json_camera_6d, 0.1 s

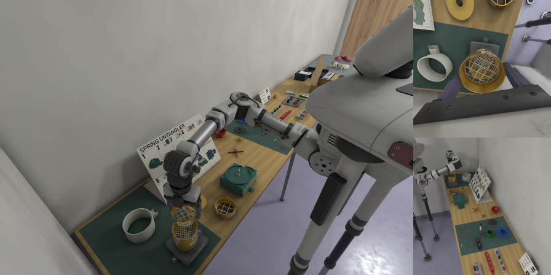R -76 258 720, 3 82 57, 95 15 -28, 90. Base. Camera 814, -4 -82 -57
{"arm": {"position": [-0.076, 0.258, 0.720], "rotation": [0.314, -0.551, 0.773, 0.949, 0.154, -0.276], "gripper": 0.090}, "base": [0.000, 0.000, 0.000]}

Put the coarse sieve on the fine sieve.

{"arm": {"position": [-0.077, 0.262, 0.718], "rotation": [0.314, -0.551, 0.773, 0.949, 0.154, -0.276], "gripper": 0.081}, "base": [0.000, 0.000, 0.000]}
